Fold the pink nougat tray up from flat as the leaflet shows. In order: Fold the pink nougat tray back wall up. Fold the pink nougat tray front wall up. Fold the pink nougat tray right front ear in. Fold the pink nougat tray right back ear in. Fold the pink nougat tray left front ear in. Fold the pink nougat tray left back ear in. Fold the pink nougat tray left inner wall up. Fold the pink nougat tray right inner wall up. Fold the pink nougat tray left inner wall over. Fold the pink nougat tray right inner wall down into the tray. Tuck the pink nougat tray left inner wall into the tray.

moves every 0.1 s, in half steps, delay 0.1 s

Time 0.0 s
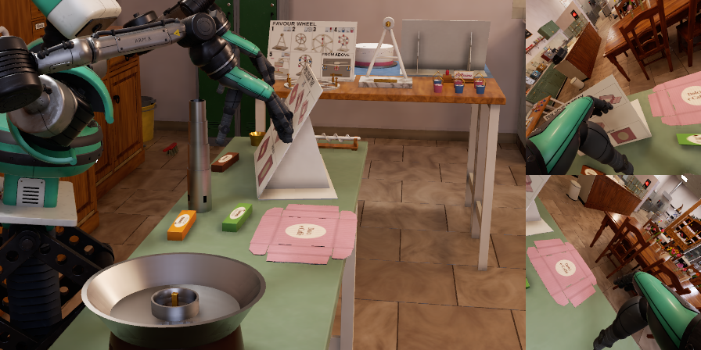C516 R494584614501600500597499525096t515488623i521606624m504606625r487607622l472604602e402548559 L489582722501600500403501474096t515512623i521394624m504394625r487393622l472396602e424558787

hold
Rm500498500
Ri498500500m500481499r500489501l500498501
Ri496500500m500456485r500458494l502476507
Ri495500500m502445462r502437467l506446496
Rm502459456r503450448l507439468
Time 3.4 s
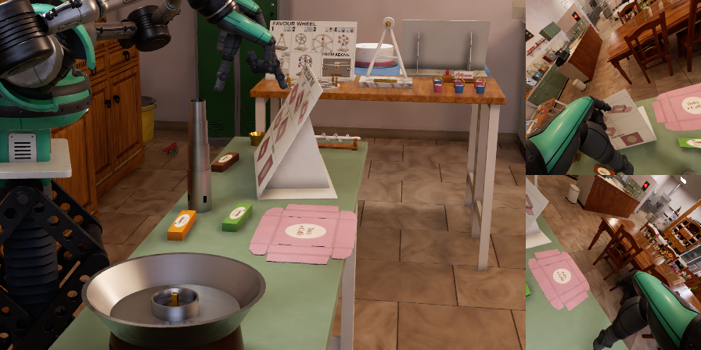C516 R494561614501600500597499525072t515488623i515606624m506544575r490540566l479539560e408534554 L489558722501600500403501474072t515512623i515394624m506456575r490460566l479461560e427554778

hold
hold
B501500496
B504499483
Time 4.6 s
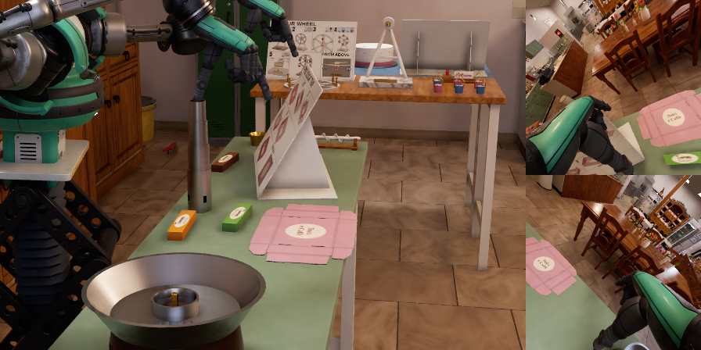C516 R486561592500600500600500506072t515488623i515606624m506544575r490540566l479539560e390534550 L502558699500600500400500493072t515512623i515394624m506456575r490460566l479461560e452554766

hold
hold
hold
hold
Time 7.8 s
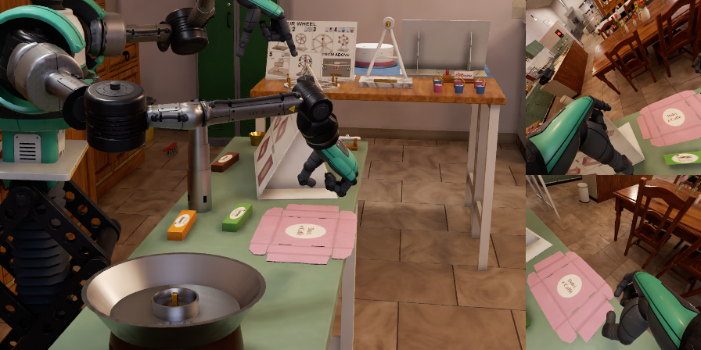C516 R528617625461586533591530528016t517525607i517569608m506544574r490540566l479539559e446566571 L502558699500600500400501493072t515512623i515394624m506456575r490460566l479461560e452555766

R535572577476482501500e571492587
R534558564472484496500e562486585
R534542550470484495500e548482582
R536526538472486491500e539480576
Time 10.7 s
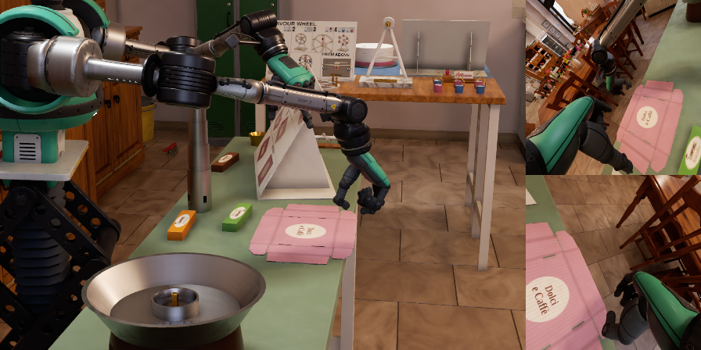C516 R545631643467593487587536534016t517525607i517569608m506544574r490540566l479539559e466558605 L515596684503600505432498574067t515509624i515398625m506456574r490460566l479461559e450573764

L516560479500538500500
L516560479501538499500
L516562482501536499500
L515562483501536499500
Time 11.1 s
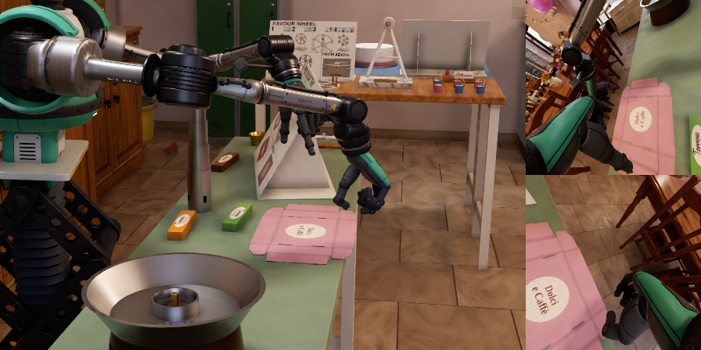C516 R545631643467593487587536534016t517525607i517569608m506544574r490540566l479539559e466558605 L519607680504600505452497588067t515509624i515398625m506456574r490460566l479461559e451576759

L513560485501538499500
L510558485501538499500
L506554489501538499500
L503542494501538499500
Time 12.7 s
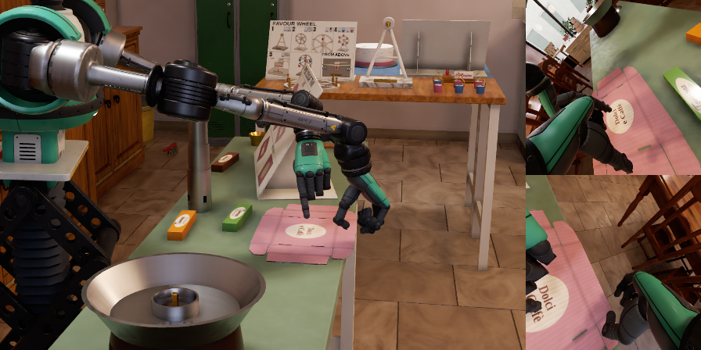C516 R545646644466593487587536534016t517525607i517569608m506544574r490540566l479539559e466567612 L523641677507600505501495600067t515509624i515398625m506456574r490460566l479461559e453584741

R500536500 L499542501
R500520500 L500526500
R500508500 L499516501
hold
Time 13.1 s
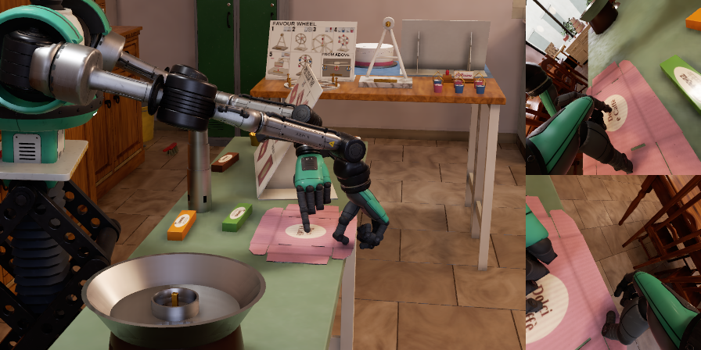C516 R545651644467593487587536534016t517525607i517569608m506544574r490540566l479539559e465570615 L523646677508600504501496600067t515509624i515398625m506456574r490460566l479461559e452586740

L500514500
hold
Li500501500
hold
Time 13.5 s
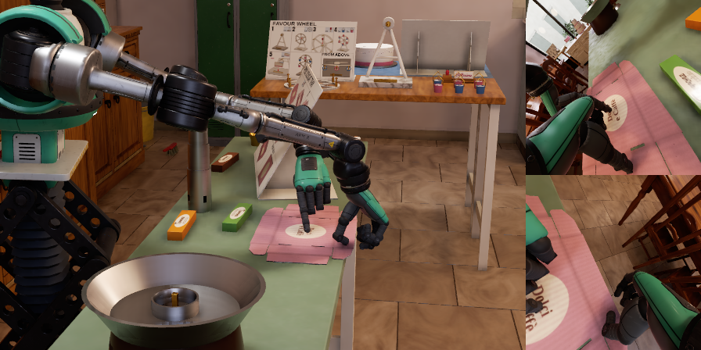C516 R545651644467593487587536534016t517525607i517569608m506544574r490540566l479539559e465570615 L523646677508600503501497600067t515509624i515398625m506456574r490460566l479461559e452586740

hold
Lt499499500
R504502499
hold
R503502497
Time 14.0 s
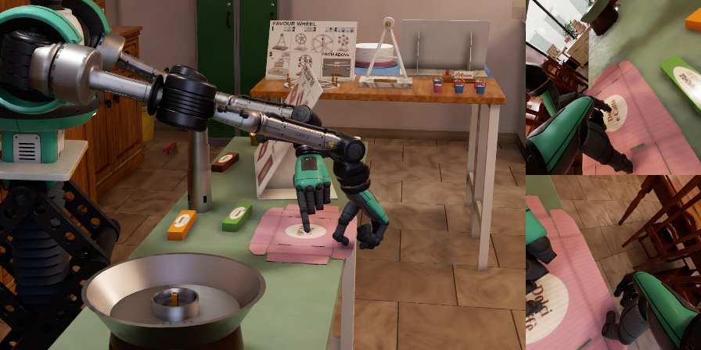C516 R545651644467593487587536534016t517525607i517569608m506544574r490540566l479539559e465571616 L523646677508600502502498600067t515509624i515397624m506456574r490460566l479461559e452586740

Li501502501
hold
hold
R496502501 L501528499t500499500
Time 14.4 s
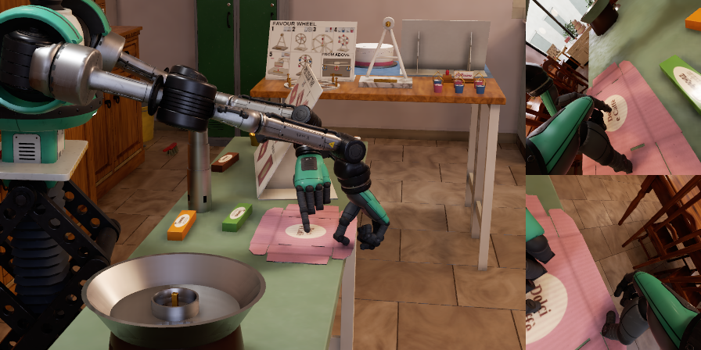C516 R545651643467593487587536534016t517525607i517569608m506544574r490540566l479539559e465571616 L523646677508600502501498600067t515509624i515398625m506456574r490460566l479461559e452586740

R489504503 L504538499
R486504500 L504540499
R489504500 L503540500
R494496500 Li499501500
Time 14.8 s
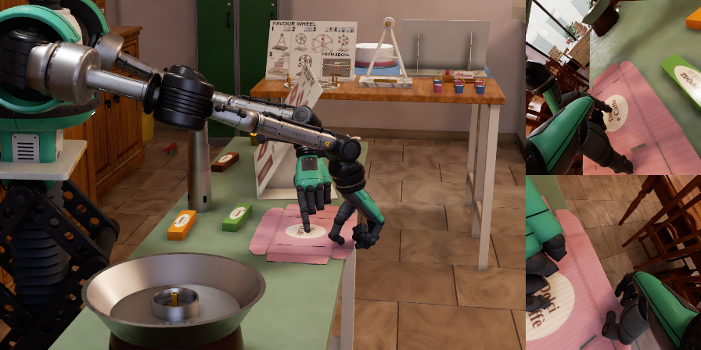C516 R542651644467594487587535534016t517525607i517569608m506544574r490540566l479539559e465569610 L524646677508600501502499600067t515510623i516399625m506456574r490460566l479461559e452586738

R497486500i500499500 Lt500497501
R497480500 Lt500496501
R494478500e502474479 Lt499494501
R490476498i500496499 Li498500500
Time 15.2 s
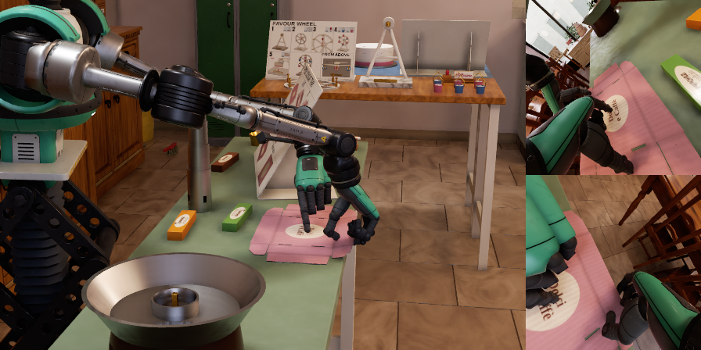C516 R540648644467594487587535534017t517525607i517571609m506544574r490540566l479539559e465567606 L524646677508600500502499600067t516510623i516399625m506456574r490460566l479461559e452586738

R487476498
R480482497i501495498
R476488495i501494498 Li497501499
R472494494i501494498
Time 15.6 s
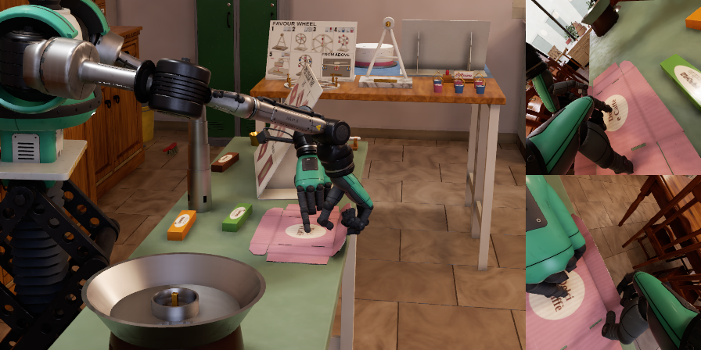C516 R536642645467594487587535534017t517525607i517571608m506544574r490540566l479539559e464560598 L524646677508600501502499600067t516509623i516398625m506456574r490460566l479461559e452586738

R470500492500500500500 Lt498495501
R469508491 Li497503500
R469514494i501495499 Lt498494501i497505501
R472522496501500501500i501495499 Li498507502
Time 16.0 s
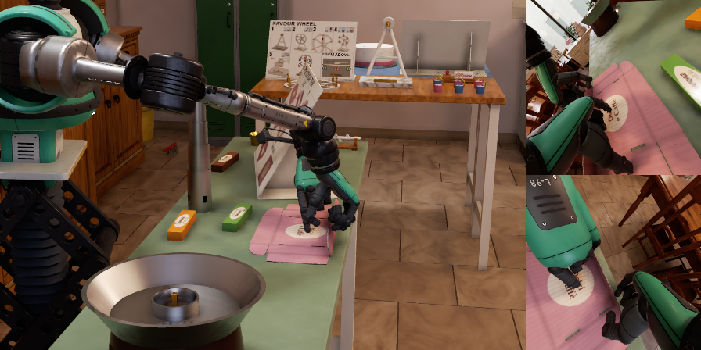C516 R529641644468594487588534533016t517525607i517569607m506544574r490540566l479539559e461558591 L524646677508600501502499600068t515510623i515398624m506456574r490460566l479461559e452586738

R477526499 Li498509502
R500514497 Li499511503
R523498495i500498500 Li499512503
R540496492e509500521 Li499513503
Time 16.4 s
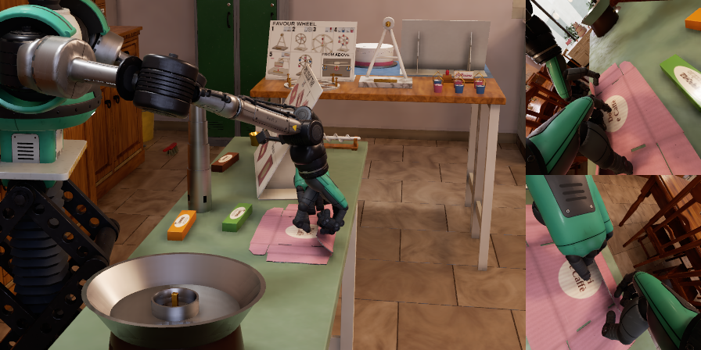C516 R526643644468594488588534533014t517525607i518566606m506543574r490540566l479539559e461559590 L524646677508600500502499600068t515510623i515399625m506456574r490460566l479461559e452586738

R544494491501500499500i499500501e509496521 Li500514503
R530480491505500487500i499501501
R510464493509500478500i499502501
R500474494506500483500
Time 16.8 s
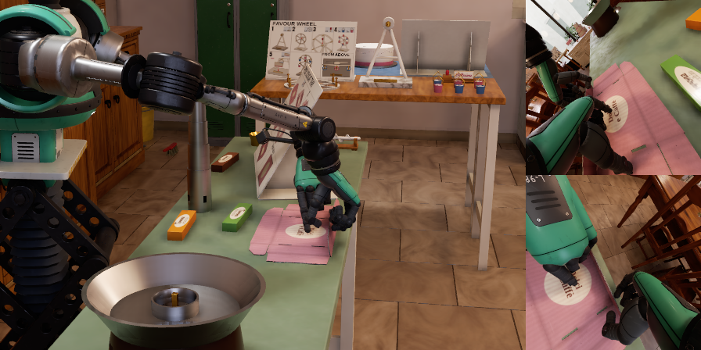C516 R532638642474596489590528534014t517525607i517566608m506543574r490540566l479539559e460556588 L524646676508600500502500600067t515510623i515400625m506456574r490460566l479461559e452585738

R503492497503500494500i500501500
Ri500501500
Ri500501500
hold
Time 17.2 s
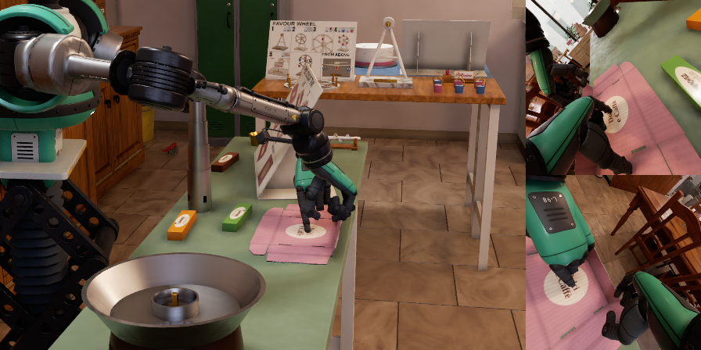C516 R531636642479597491591522535015t517525607i517568608m506544574r490540566l479539559e459555586 L524646676508600500502500600066t514510623i515401626m506456574r490460566l479461559e452586738

hold
R507506499 Lt500494501
R510508499
hold
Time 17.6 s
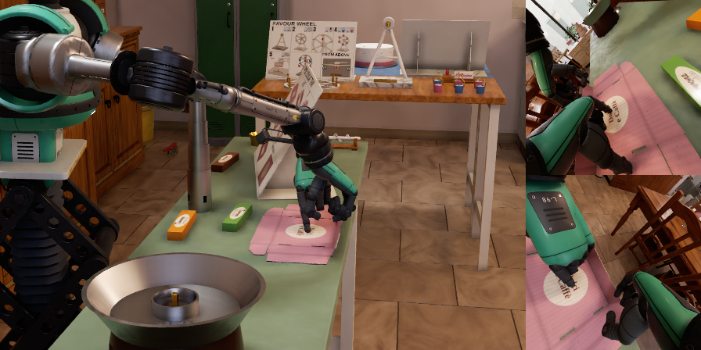C516 R531636642479597491591523535015t517525607i517568608m506544574r490540566l479539559e459555586 L524646676508600500502500600066t514510623i515400626m506456574r490460566l479461559e452585738

Li500512502
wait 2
R480506500503500494500 L501542504
R450508500506500486500 L500542506
R426510507508500482500 L497542506
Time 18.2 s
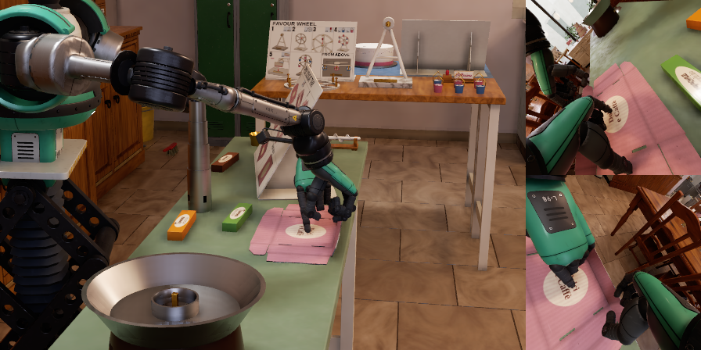C516 R528636643482598492592519535015t517525607i517568608m506544574r490540566l479539559e456554581 L524646676508600500502500600066t515509623i515400625m506456574r490460566l479461559e452586738

R419514514509500483500
R417518523507498485500 L497542506t501495501
R420524529507498485500e471516467 L497542506t502495501
R427532536507500485500 L494542506
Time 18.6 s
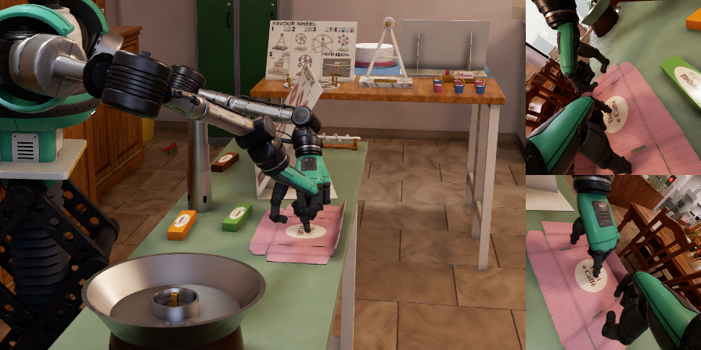C516 R511639646496600498593504536015t517525607i517568608m506544574r490540566l479539559e448556571 L523646676509600500502499600066t513509623i514400625m506456574r490460566l479461559e452586739

R435540539507500485500 Lt504495501
R451546538507500485500 L494542506
R468548530509500483500 L493542507i503513503
R484542518508500482500 Lt506495502i504513503
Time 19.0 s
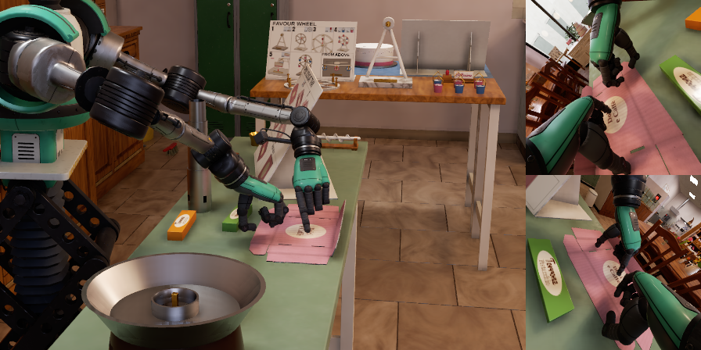C516 R498647655508600503593491536015t517525607i517568608m506544574r490540566l479539559e446566571 L523646676509600501502499600066t511509623i512400625m506456574r490460566l479461559e451587740

R494530508506500483500 L491544505t507496501
R500520500504500490500 L490544507t508496501i505513503
L490544507t509496501
Rt503498502 Li507513503
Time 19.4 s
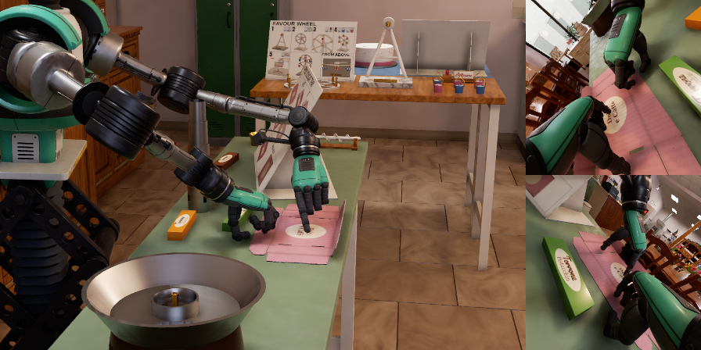C516 R496649657518598507592481535014t515527605i517568608m506544574r490540566l479539559e444569570 L522646676510600501501499600066t511509623i512400625m506456574r490460566l479461559e451587741

Lt510496501i507513503
Rt504497502 Lt511496501i508513503
Lt512496501
Rt505496503 L490544507i508513503
Lt512497501i508513503
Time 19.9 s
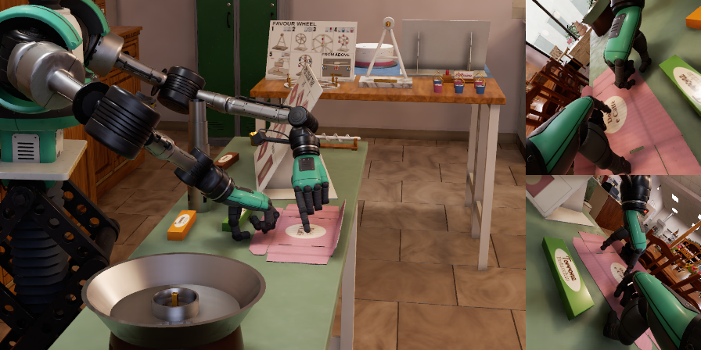C516 R497649656517598507592482536015t516526605i517568608m506544574r490540566l479539559e445569570 L523646676510600501501499600066t513508623i513399625m506456574r490460566l479461559e451587741

Rt505496503 Lt512497501i509513503
R511516497t505496503 Lt512497501
R520512495t506496503
R526510495e506498506 Li509513503
R528512495
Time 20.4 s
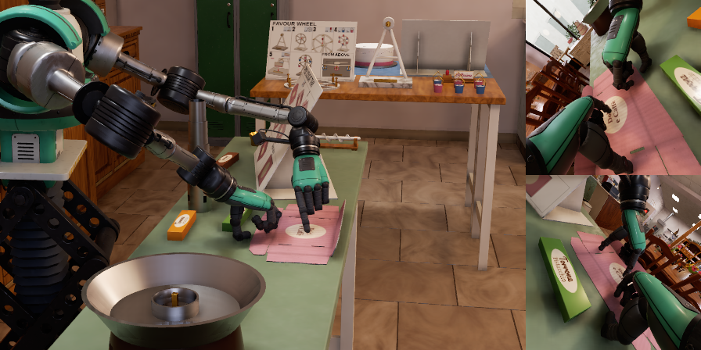C516 R499649656517598507592481536017t520524606i517568608m506544574r490540566l479539559e445568571 L523646676510600501500499600066t516509623i513400625m506456574r490460566l479461559e451587741

Rt501499503 Li510513503
Rt499500502
Rt498501502 Lt509496501
Rt498502501
R516516496t497503501 Lt508496501
